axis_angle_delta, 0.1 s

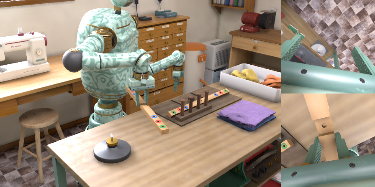R 323 -392 935, 0 1 -100, -83 -56 -1, 30. L 377 339 735, 0 0 -100, 0 100 0, 110. Base. Camera 665 -1674 1552, -24 89 -40, 97 26 0

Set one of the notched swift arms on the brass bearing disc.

right position: -2.2 -5.5 0.0; rotation: -0.06 -0.01 1.00 7.8; gripper: 1.9
left position: 0.0 0.0 0.0
base: 0.0 0.0 0.0
